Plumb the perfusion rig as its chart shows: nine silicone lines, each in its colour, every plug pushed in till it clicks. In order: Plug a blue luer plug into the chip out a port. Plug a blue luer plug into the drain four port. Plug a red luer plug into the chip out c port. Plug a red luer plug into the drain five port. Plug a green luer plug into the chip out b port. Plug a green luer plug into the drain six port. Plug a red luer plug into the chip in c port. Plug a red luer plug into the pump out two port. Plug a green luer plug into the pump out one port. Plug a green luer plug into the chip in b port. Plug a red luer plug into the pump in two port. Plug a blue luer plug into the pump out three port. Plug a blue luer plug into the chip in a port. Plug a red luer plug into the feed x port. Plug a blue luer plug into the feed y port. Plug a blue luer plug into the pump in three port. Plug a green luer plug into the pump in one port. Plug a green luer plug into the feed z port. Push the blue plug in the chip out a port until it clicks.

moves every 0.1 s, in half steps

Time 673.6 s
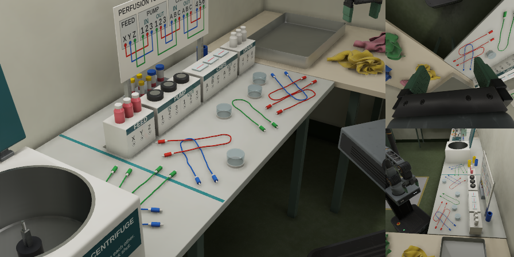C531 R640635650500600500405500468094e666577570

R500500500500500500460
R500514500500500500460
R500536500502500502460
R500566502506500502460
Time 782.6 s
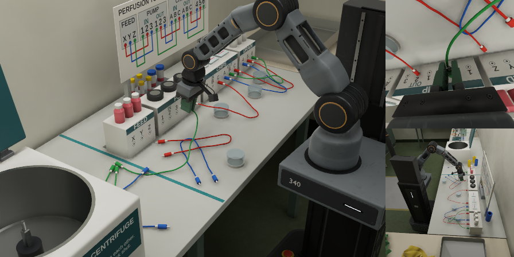C531 R493701614484598510444499417011e553599567

R547548586502500500500
R532546572
R509540554
R494530534
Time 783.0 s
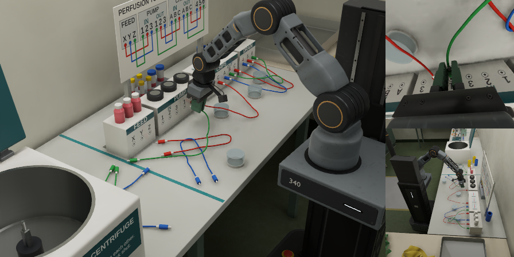C531 R500710629484598510444500417011e553606577

R487516517
R488506509
hold
hold
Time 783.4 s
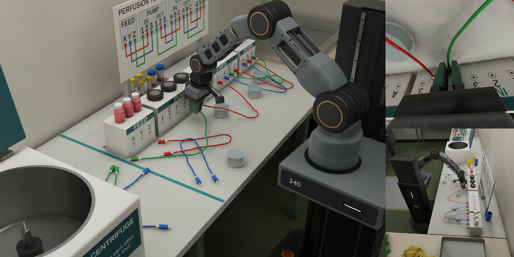C531 R498713632484598511444500417011e551609579

hold
hold
hold
hold
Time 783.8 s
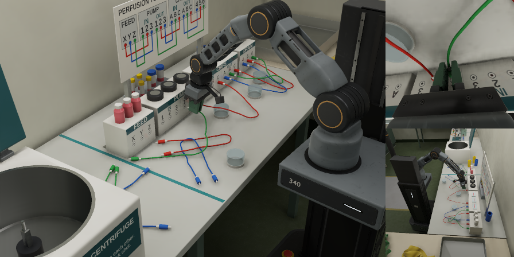C531 R498713632484598511444500417011e551609579

hold
R492500504
R486500509
R485500511
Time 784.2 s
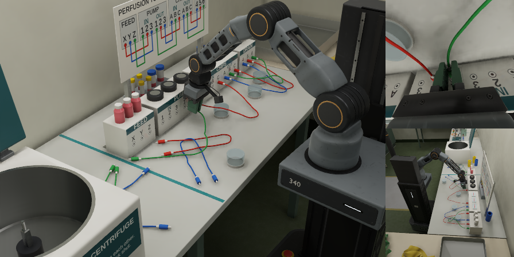C531 R497713633485598510444500417011e550610579

R483500511
R477500513
R473500520
R471500520
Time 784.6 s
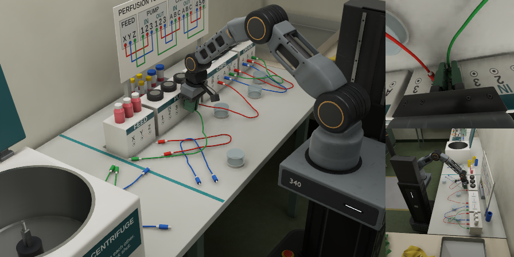C531 R494713634486599509444500417011e548614581

R473500520
hold
R481500513
R490500507504500506500
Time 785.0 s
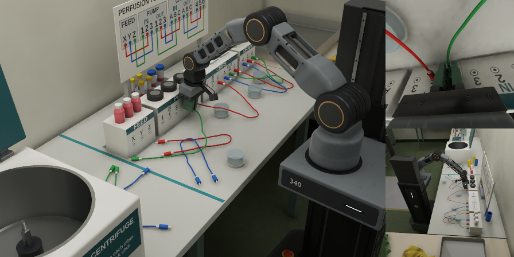C531 R493713635487599509444500417011e548615581

R502500500
R504500498
hold
hold
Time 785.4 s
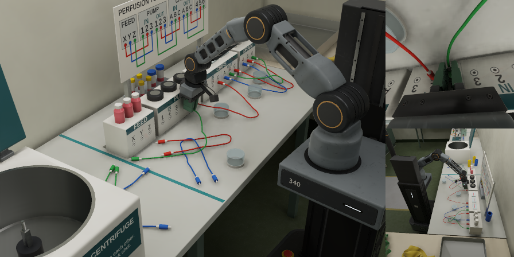C531 R493713635484598510444500417011e549613580

hold
R502500498500500500510
R504496498500500500515
R508478494
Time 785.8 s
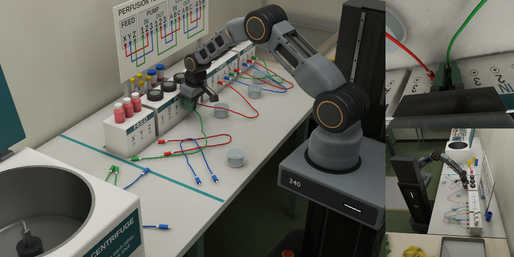C531 R493713635484598510444500417012e549613580

R511458483500498500500
R504456458500492498500
R490466428498486496500
R469482406496478494500
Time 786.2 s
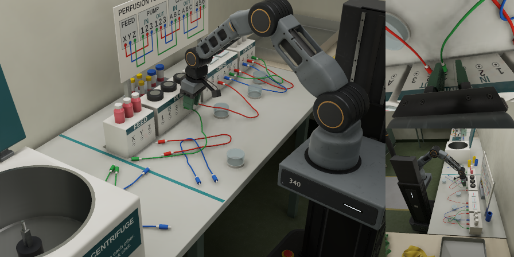C531 R494705626485598509449500414026e551605574

R450494397496468492500
R438504393495462490500
R438504395495460490500
R440502397497458490500
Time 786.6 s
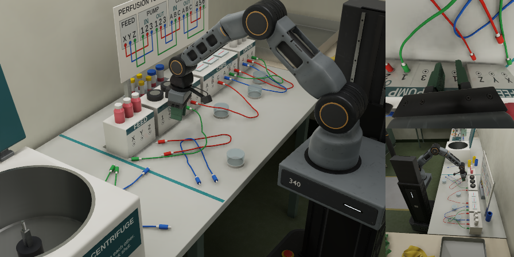C531 R483704607489599504469500405026e545604565

R440502397497458488500
R438504397497460488500
R441508403499464490500
R449512415500470494500
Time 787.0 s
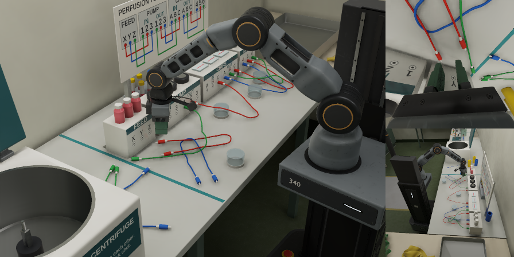C531 R469705583498600500501500400026e536609556

R458516428500478496500
R469518450500488498500
R480520469500494498500
R491516486
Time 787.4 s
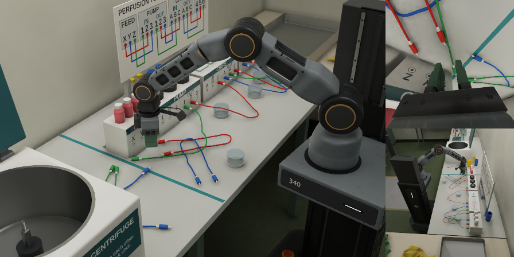C531 R463708572500600500512500401026e531613551

R498512496
hold
R500502500
hold
hold
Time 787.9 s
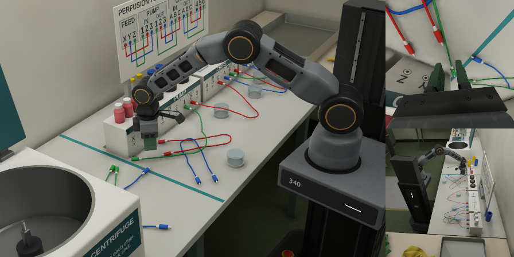C531 R462711571500600500513500401026e531615551

hold
R500520502500500500489
R500542502
R500552502
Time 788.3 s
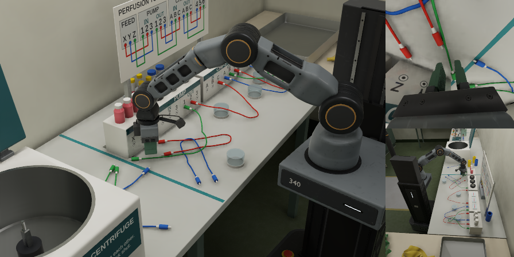C531 R462715571501600500513500401022e529617552

R500546502
R500536500
R500528500
R500514500
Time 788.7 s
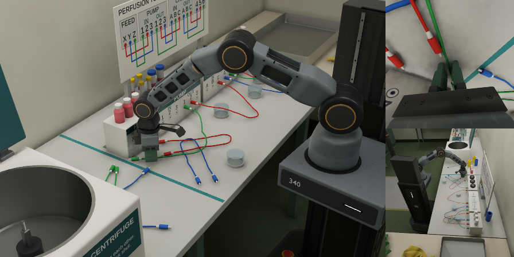C531 R462723571500600500513500401015e527622552

hold
hold
R500504500500500500485
hold
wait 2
